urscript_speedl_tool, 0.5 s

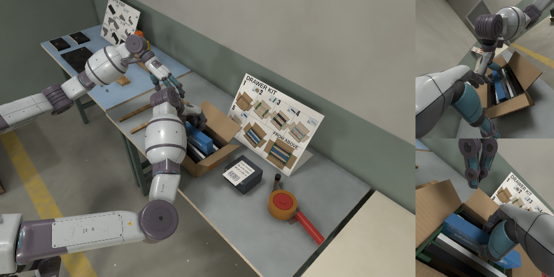R -71 877 923, 7 99 -9, 76 0 65, 29, tips 21 33 153, 29 81 155, 6 82 154. L -183 785 1069, 26 96 -8, -74 25 63, 119, tips 21 14 152, 30 -130 153, 6 -130 154. Base. Camera 1009, 0 71 70, 100 0 0

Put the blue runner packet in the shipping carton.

speedl(in_tool([-0.005, -0.001, 0.010, 0.01, 0.08, 0.00]), a=5) # right
rq_move(226) # right
set_thumb([0.000, 0.000, 0.000]) # right
set_index([0.000, 0.000, 0.000]) # right
set_middle([0.000, 0.000, 0.000]) # right
speedl(in_tool([0.000, 0.000, 0.000, 0.00, 0.00, 0.00]), a=5) # left
rq_move(0) # left
set_thumb([0.000, 0.000, 0.000]) # left
set_index([0.000, 0.000, 0.000]) # left
set_middle([0.000, 0.000, 0.000]) # left
set_base([0.000, 0.000, 0.000])
